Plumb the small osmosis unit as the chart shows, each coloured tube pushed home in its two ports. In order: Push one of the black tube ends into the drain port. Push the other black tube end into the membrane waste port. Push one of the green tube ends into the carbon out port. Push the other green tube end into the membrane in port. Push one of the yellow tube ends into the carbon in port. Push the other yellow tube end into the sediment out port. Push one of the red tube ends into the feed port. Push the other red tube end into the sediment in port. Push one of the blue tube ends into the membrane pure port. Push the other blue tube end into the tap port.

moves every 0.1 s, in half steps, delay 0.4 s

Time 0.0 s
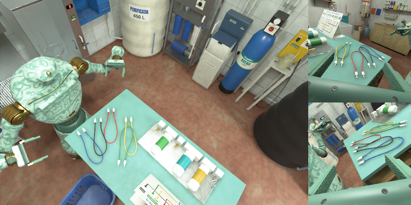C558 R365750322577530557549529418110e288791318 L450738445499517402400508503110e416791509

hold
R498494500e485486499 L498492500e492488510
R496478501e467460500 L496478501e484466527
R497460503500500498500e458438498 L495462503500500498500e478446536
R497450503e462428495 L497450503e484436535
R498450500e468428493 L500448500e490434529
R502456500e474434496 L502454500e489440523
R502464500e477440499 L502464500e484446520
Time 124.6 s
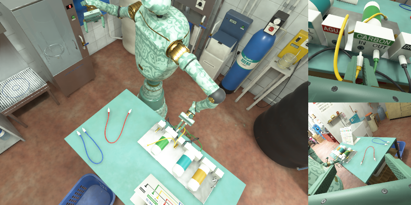C558 R417686503524530408406529485110e447710595 L569787369445556438426501567014e603686382

hold
L499500496
L498502492500500502500
L496502491
L494500491
L494500491
L494500491
L492500492
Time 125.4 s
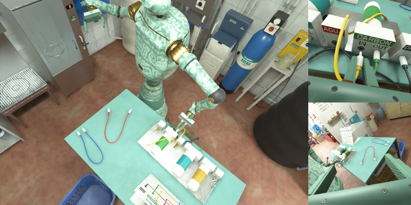C558 R417686503524530408406529485110e447710595 L568787368445556439426500567014e603686382

L492498492
L494498491
L491500490
L491500488
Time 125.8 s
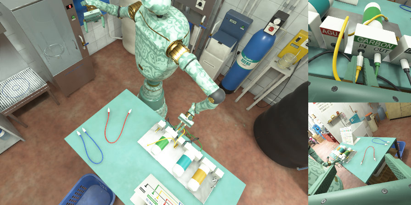C558 R417686503524530408406529485110e447710595 L567787366444556439426500567014e603686381

L488500486
L488498486500500500500
L486500483
L485500481
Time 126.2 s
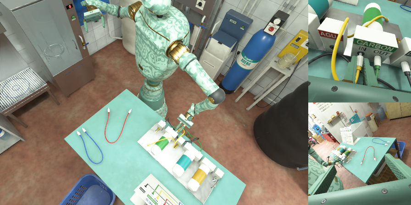C558 R417686503524530408406529485110e447710595 L566787365445556439426500567014e602686381

L485500479
L486500483
L486500483
L488500484
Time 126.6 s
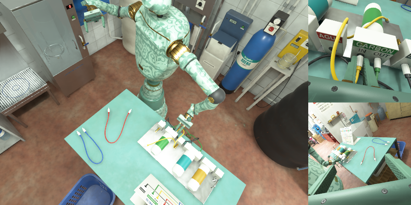C558 R417686503524530408406529485110e447710595 L565787364445557439425500567014e602685380

L490500486
hold
hold
hold
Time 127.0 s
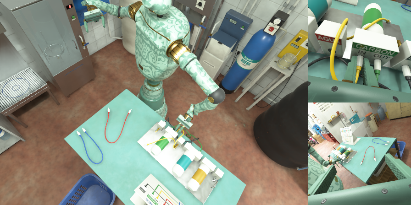C558 R417686503524530408406529485110e447710595 L564787363445558439425500567014e602685380

L491500490
L496500493
L500500498
L502500501
L503500503
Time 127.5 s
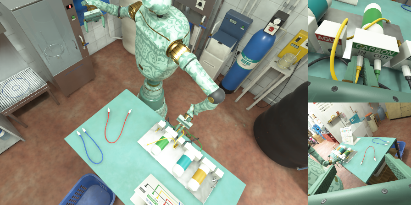C558 R417686503524530408406529485110e447710595 L564787363445557439426499567014e602685380

hold
hold
L503500503500500500519
hold
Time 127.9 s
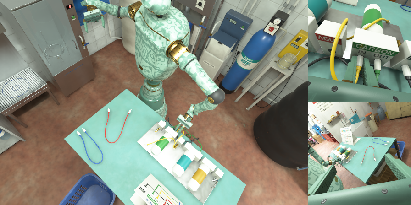C558 R417686503524530408406530485110e447710595 L564787363445557439426500567014e602686380

hold
hold
L500496500
L502490501
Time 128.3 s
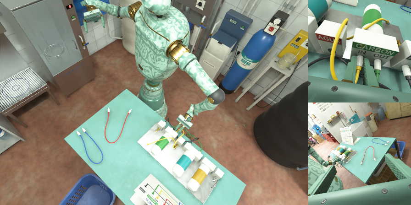C558 R417686503524530408406530485110e447710595 L564787364445556439426500567027e602686380

L505478505
L507460511503500495500
L507444513508498490500
L503432512517494477500
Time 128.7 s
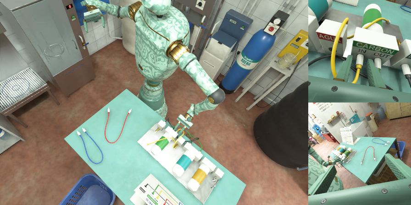C558 R417686503524530408406529485110e447710595 L565787364445556439426500567033e602686380

L494432510526492463500
L479446499532490455500
L463460484535490457500e378384472
L449460467535492465500e364388489
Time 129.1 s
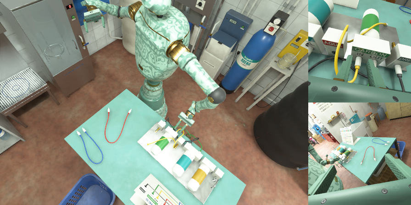C558 R417686503524530408406529485110e447710595 L566779366447560440425501566033e598677375

L435458454533496474500
L427454445530502487500
L428454441526510496500
L441458444522520505500
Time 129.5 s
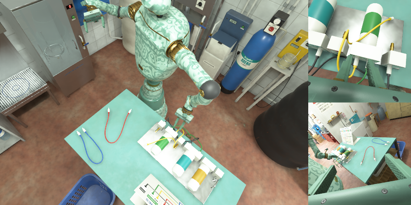C558 R417686503524530408406529485110e447710595 L562767365473584453422510562033e576652367

L457464449520528514500
L471472456518532516500
L478482466517538519500
L472496478517544519500
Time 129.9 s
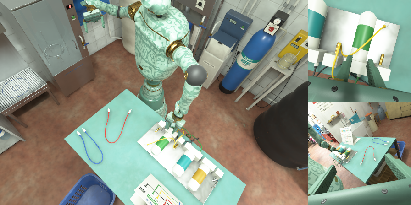C558 R417686503524530408406530485110e447710595 L548757354483595473424505565033e556632371

L463512484514546517500
L451540491504546509500
L440562498493540504500
L447566502485526499500
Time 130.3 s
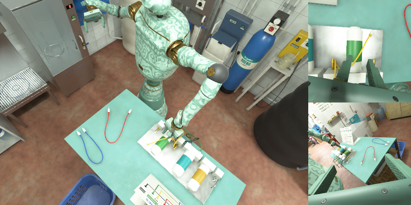C558 R417686503524530408406529485110e447710595 L540751344469595492443488581033e586638376

L458558504481514496500
L465554506480506494500
L466552506483504496500
L469548501485502497500
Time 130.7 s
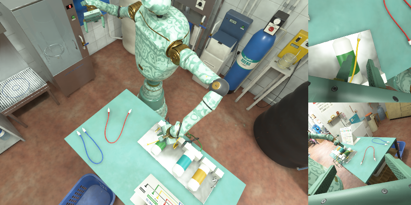C558 R417686503524530408406530485110e447710595 L530759342462592508474481595033e592660372

L475544500489500496500
L486532501493500498500
L494518501
L499508502
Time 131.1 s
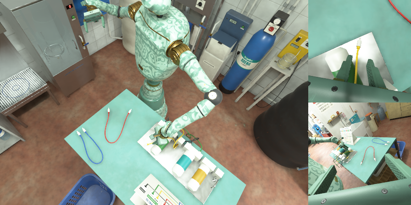C558 R417686503524530408406529485110e447710595 L522772343465594499481494598033e593679372

hold
hold
hold
L486514495498502507495
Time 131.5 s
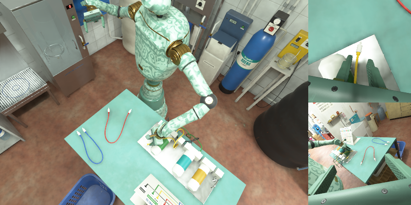C558 R417686503524530408406530485110e447710595 L518779343467594494482499598033e592690374

L475530490496504511500
L475538490498504509500
L482536492499504504500
L489530496499502502500
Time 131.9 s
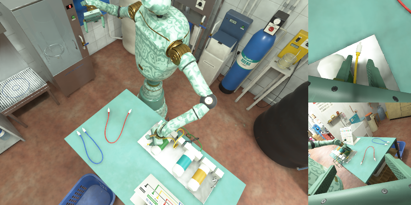C558 R417686503524530408406529485110e447710595 L517780343466594494482500598033e592691374

L494522499
L498514499
L498508499
L500506500
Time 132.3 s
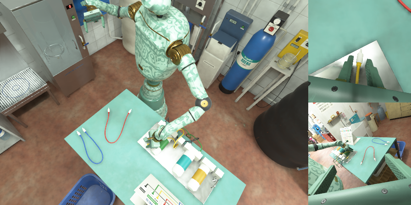C558 R417686503524530408406530485110e447710595 L512788341461592494485500599028e588701376

L500504500
hold
hold
L500500500500500500472
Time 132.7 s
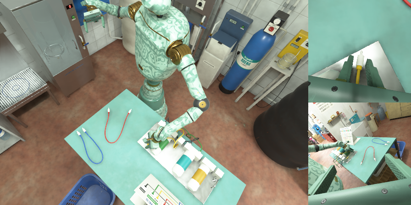C558 R417686503524530408406529485110e447710595 L512791341460592494485500599028e587704377

hold
hold
hold
hold
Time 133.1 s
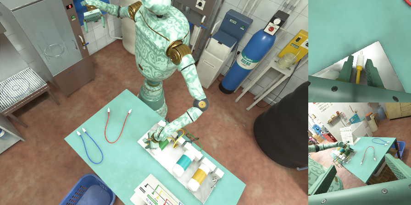C558 R417686503524530408406529485110e447710595 L512791341460592494485500599028e586705377

hold
L500490500
L501478498500498502500
L504460489499494506500
L505442476499492513500
L514430456497484523500
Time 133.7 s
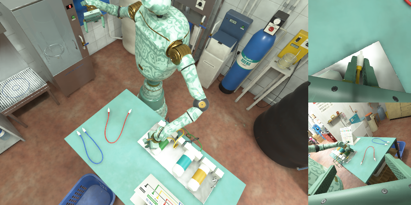C558 R417686503524530408406530485110e447710595 L512791341460592494485500599014e586705377

L522424437496476534500
L531426431494474536500e536448506
L537430431490474535500e540476519
L547434437488476534500
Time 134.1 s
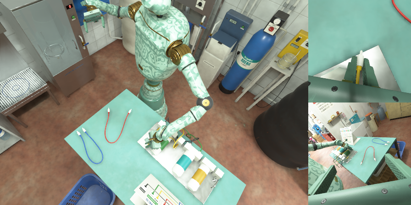C558 R417686503524530408406530485110e447710595 L513781337454589491480500598014e590698376

L559434445487478530500
L573432452486478526500
L583432460485480524500
L590432470484482520500
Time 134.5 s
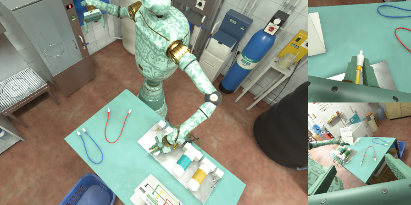C558 R417686503524530408406530485110e447710595 L520766322436573476462497592014e598688378

L593436478484484518500
L595440485485486516500
L599444493485486516500
L600448499487486513500
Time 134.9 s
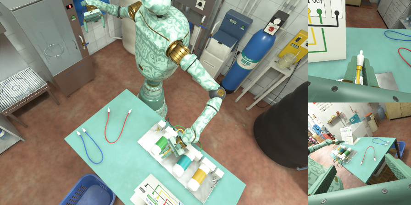C558 R417686503524530408406530485110e447710595 L535751312429557459449497586014e609695391

L604454504486488512500
L605460510486488512500
L606466514488486511500
L607474520490486511500
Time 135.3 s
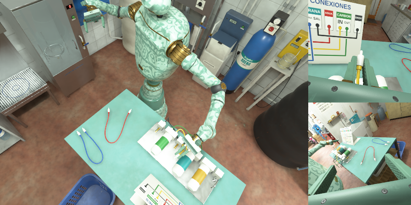C558 R417686503524530408406530485110e447710595 L556738310428543446440500580014e617701406

L607480526490486511500
L606488530490486509500
L604496533491488506500
L601504537493488506500
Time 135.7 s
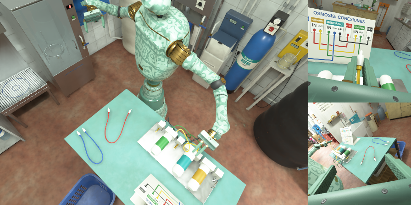C558 R417686503524530408406529485110e447710595 L579729312431532436432502574014e620705418

L600514540495488505500
L595530543499490502500
L586546543503492497500
L571568539507494488500
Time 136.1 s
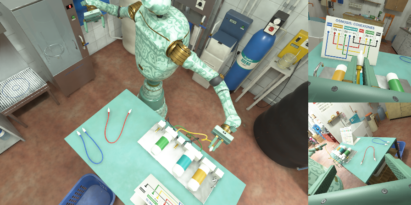C558 R417686503524530408406529485110e447710595 L602727319436523427425503567014e621708428

L553590531509496479500
L528604516510498471500
L510612500510500465500
L495612489510502463500
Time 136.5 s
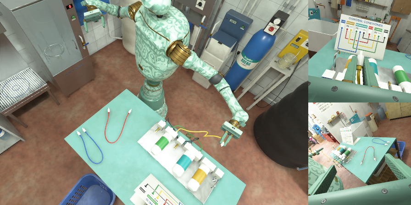C558 R417686503524530408406529485110e447710595 L622735328441524423421503561014e621709433

L488610482508500463500
L483604479506498466500
L480596476505498470500
L482578478503500479500
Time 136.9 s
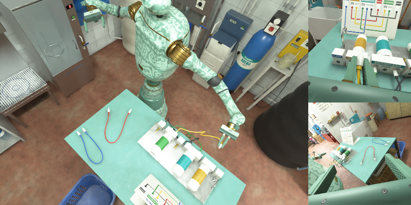C558 R417686503524530408406529485110e447710595 L627755331448538424422514561014e619711431

L485558481503500487500
L488538486
L492520492
L497508497
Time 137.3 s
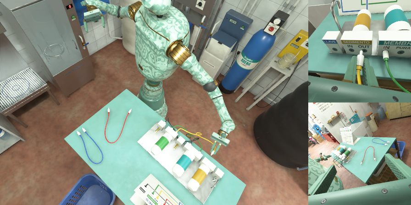C558 R417686503524530408406529485110e447710595 L623780326460554426428532562014e613718424

hold
L500500500
L500500500500500498500
hold
